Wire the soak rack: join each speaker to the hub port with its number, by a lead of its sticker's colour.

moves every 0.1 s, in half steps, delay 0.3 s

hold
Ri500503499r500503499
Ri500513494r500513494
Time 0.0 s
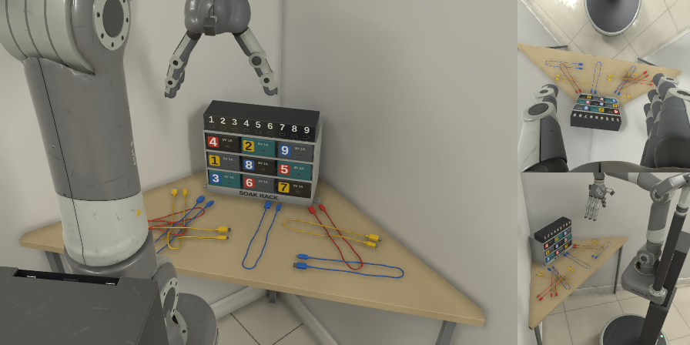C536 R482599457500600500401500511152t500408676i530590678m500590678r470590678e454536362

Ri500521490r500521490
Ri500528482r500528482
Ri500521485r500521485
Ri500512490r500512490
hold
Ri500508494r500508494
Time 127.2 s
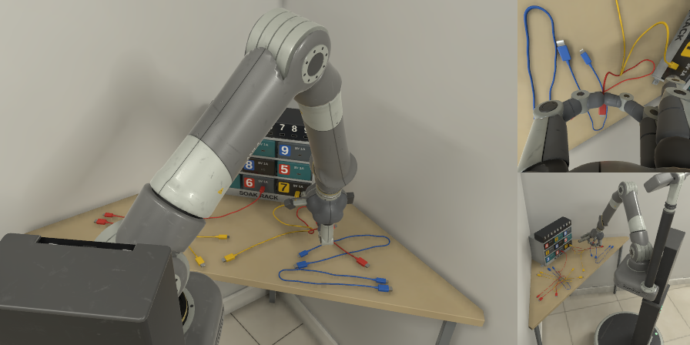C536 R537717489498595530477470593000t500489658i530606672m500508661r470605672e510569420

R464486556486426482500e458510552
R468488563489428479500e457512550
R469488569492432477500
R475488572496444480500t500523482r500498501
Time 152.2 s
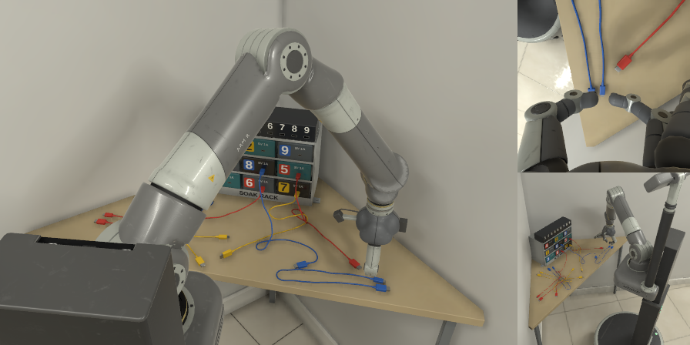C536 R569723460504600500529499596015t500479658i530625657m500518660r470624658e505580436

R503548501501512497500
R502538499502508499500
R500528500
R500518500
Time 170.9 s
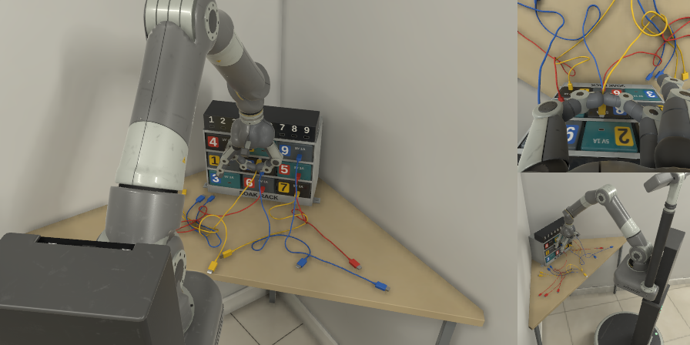C536 R497695524507599512403504523000t500489658i530596675m500507661r470597675e469566442

Rt500512492i500496502m500481487
Ri500499500r500500501
R500498500i500502499r500502500
R503498510502498504500
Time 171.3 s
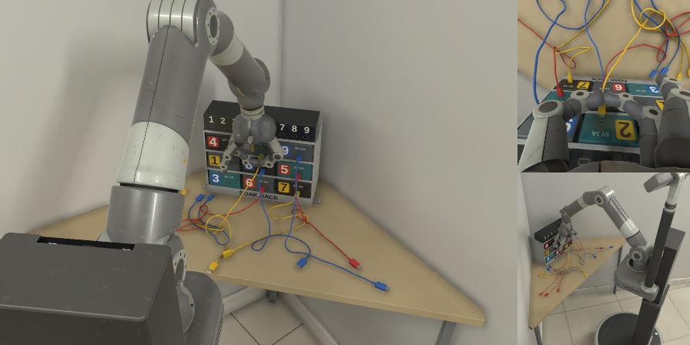C536 R498695527508599512403505523000t500488659i530593677m500507661r470593677e469568443

R505496518503498505500
R506498515
R503500510499500503500
R499500507501498502500
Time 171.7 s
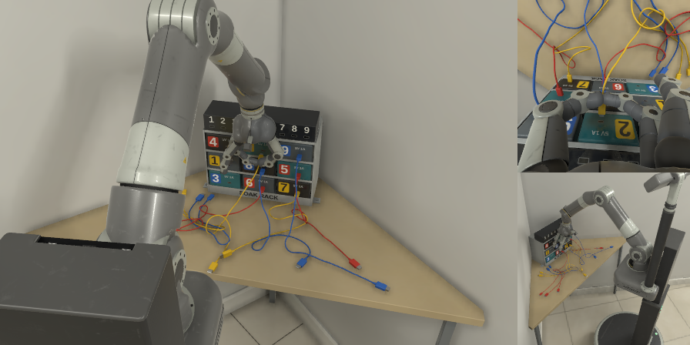C536 R498695528506599513402503522000t500488659i530593677m500507661r470593677e471568443

R501500506
R503496505502496499500t500515490i500502499m500477484r500501499
R502492504502494499500t500517489m500474481
R500486504504492500500t500519486m500471477
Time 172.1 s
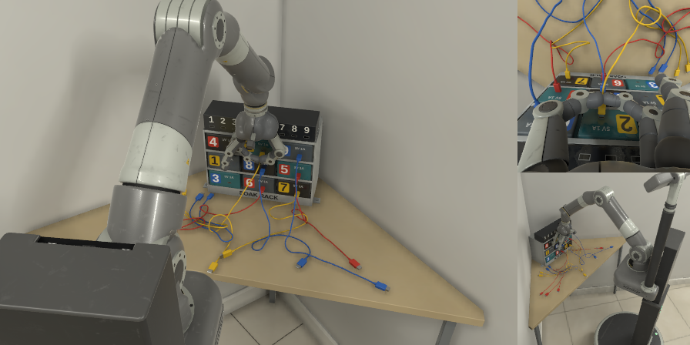C536 R499695530504599514402501521000t500488659i530593677m500507661r470593677e472569444

R500484504504492500500t500521485m500468474
R499482507504494498500t500521484
R498480510504494498500t500520486i500503499m500471477r500503499
R501482515t500521485i500504498m500470476r500504498
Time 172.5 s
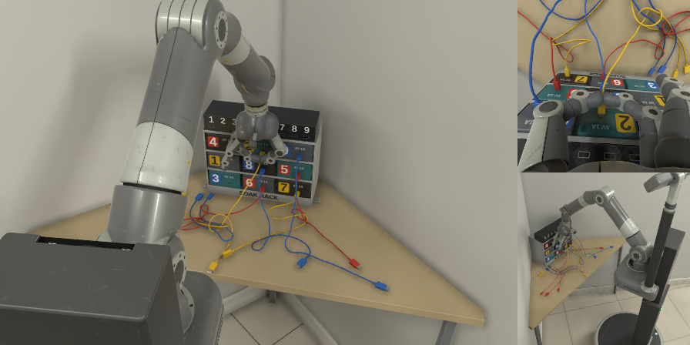C536 R499694530504599515401501517000t500488659i530594676m500507662r470594676e473568443

R505486518504496500500t500521484i500504498m500469475r500505498
R504490520
R505492522t500519485i500502499m500471477
R506492524t500517487i500503499m500474480r500502499
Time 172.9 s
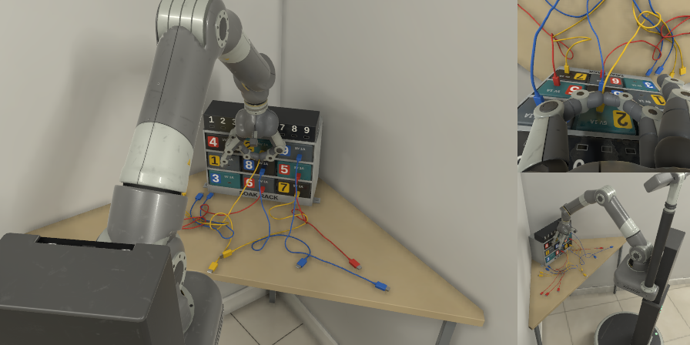C536 R499692531503599516401501513000t500489660i530597675m500507662r470597675e473568442

Rt500515489i500504498m500477483r500503498e491502505
Rt500513491i500506497m500480487r500505497
Rt500511492i500506497m500483489r500507496
R502492521t500509494i500506497m500486491r500507496
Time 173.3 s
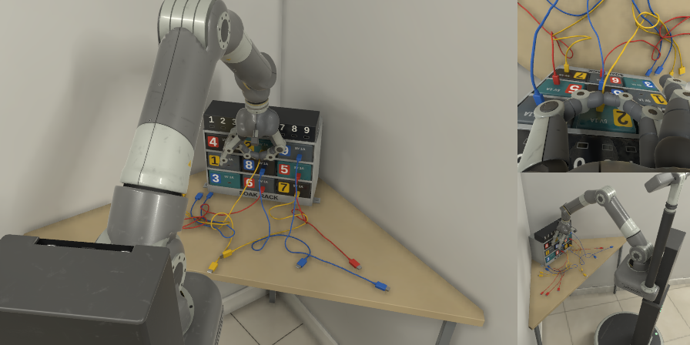C536 R499692531503599515401501513000t500489660i530600673m500507662r470600674e473569443

R502496512t500505495i500508495m500491493r500509495
R499498503t500497497i500513491m500503496r500513491
R500500500t500491499i500515488m500510498r500515488
Rt500491499i500513490m500512499r500512490
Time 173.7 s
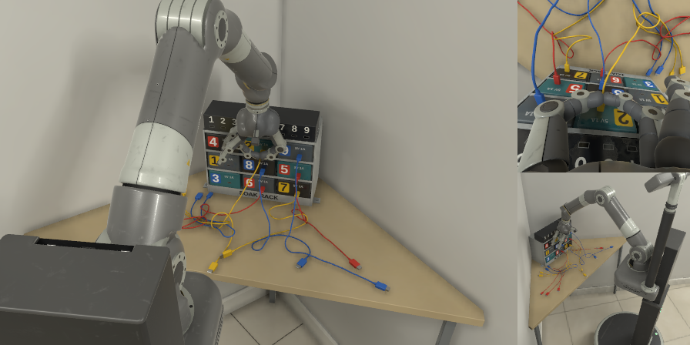C536 R499692531503599516401501513000t500489660i530607670m500507662r470607670e473568443

Rt500492499
Rt500497499m500505500
R498500496m500501500
R497496490
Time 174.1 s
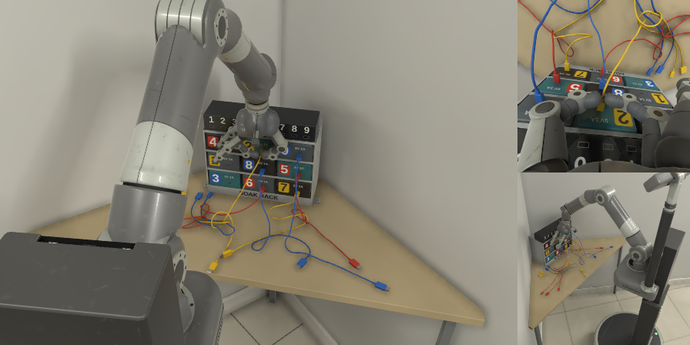C536 R499692531503598517401501512011t500481659i530623658m500516660r470623658e473567442

R492484481
R482470475500502500500
R455468472497508499500
R429478472494512501500
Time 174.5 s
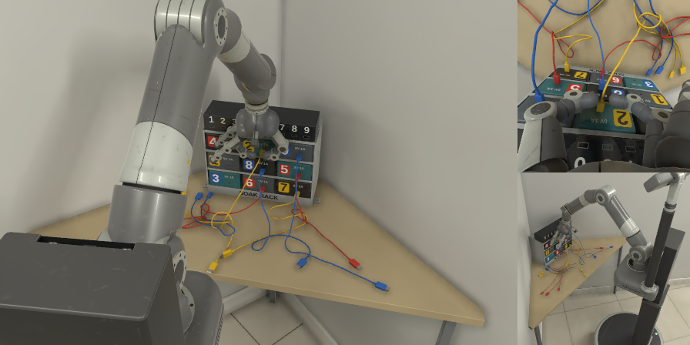C536 R499691530503598517401501512015t500480657i530625657m500518660r470624657e472565440

R402502486492512502500
R389528505492512502500
R387552522493510504500
R396564535493508504500
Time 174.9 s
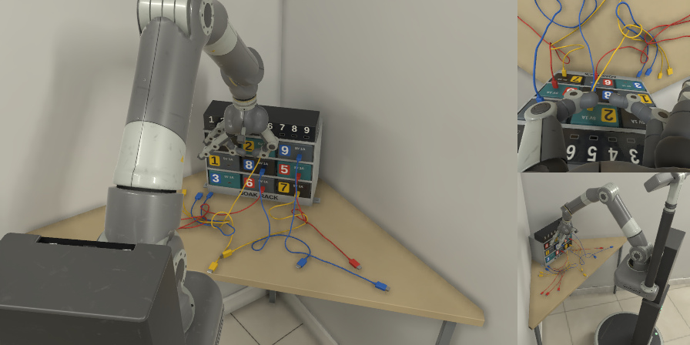C536 R487686524504599515402501519015t500480658i530625657m500518660r470624657e463560436

R409572542493506504500
R420576545495506503500
R437572543496506505500
R456562537497506504500
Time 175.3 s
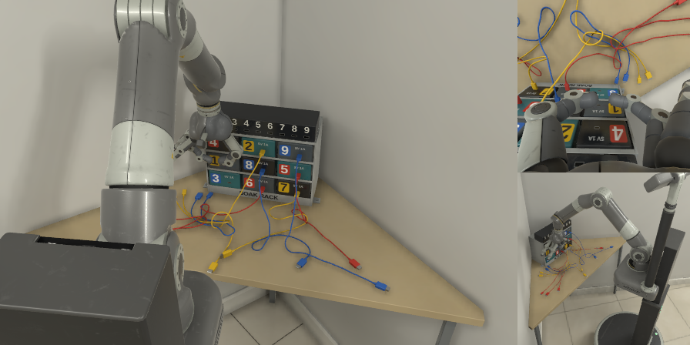C536 R466695528503599510403500525015t500480658i530625657m500518660r470624657e455567443

R476548524
R490534512
R497516504501500502500
hold
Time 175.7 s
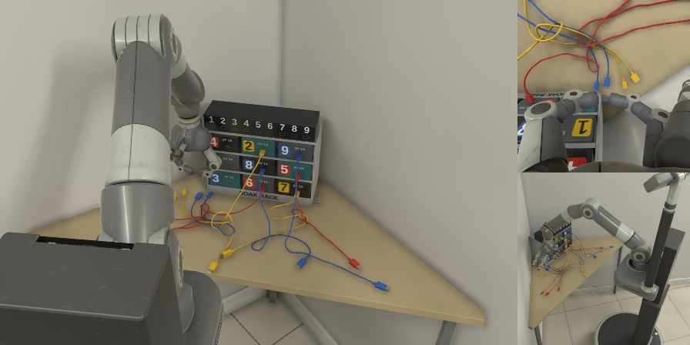C536 R451711537501600505405500530015t500480658i530625657m500518660r470624657e449582455

hold
hold
R501524502
R501550502500502500500
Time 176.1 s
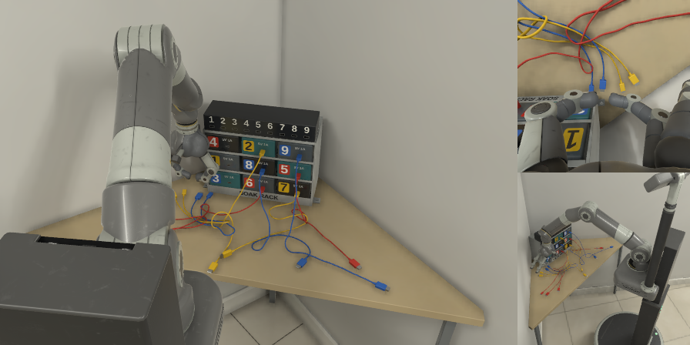C536 R450716539501600505405499530015t500480658i530625657m500518660r470624657e449586457

R500562500e492538518
R500558500502502499500
R500554500
R501548502
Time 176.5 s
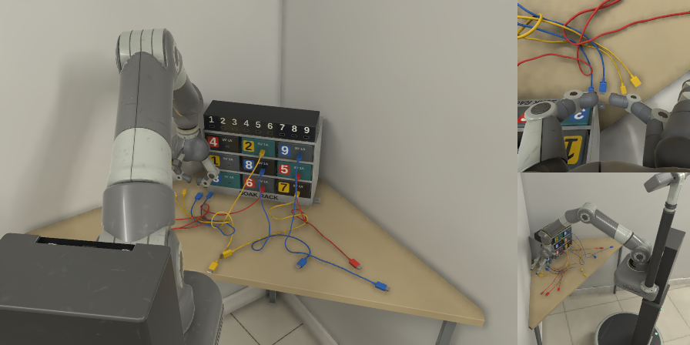C536 R450721539501600505405499531015t500480658i530625657m500518660r470624657e449589459

R500538500
R499528498
R500518500
R502512499
